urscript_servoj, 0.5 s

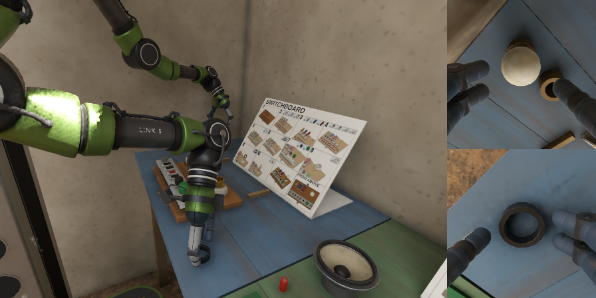R joints -7 -24 100 -27 -106 -44, 242 -249 848, 0 0 -100, 64 77 0, 54, tips 0 -36 145, 12 35 147, -12 35 147. L joints 19 28 55 40 -74 97, 635 340 926, 0 0 -100, 57 -82 0, 55, tips 0 37 146, 12 -35 146, -12 -36 147. Torso joints 806. Base. Camera 73 -599 1226, 49 79 -36, 85 -52 3
servoj([-0.1209, -0.4141, 1.7451, -0.4736, -1.8473, -0.7662]) # right
rq_move(147) # right
set_thumb([0.000, -0.036, 0.145]) # right
set_index([0.012, 0.035, 0.147]) # right
set_middle([-0.012, 0.035, 0.147]) # right
servoj([0.3314, 0.4841, 0.9513, 0.6984, -1.2849, 1.6978]) # left
rq_move(143) # left
set_thumb([0.000, 0.037, 0.146]) # left
set_index([0.012, -0.035, 0.146]) # left
set_middle([-0.012, -0.036, 0.147]) # left
set_torso([0.806])
set_base([0.000, 0.000, 0.0000])

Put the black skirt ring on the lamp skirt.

servoj([-0.1230, -0.4048, 1.7071, -0.4689, -1.8222, -0.7502]) # right
rq_move(167) # right
set_thumb([0.000, -0.028, 0.145]) # right
set_index([0.012, 0.027, 0.147]) # right
set_middle([-0.012, 0.027, 0.147]) # right
rq_move(144) # left
set_middle([-0.012, -0.035, 0.147]) # left
set_base([0.000, 0.000, 0.0001])
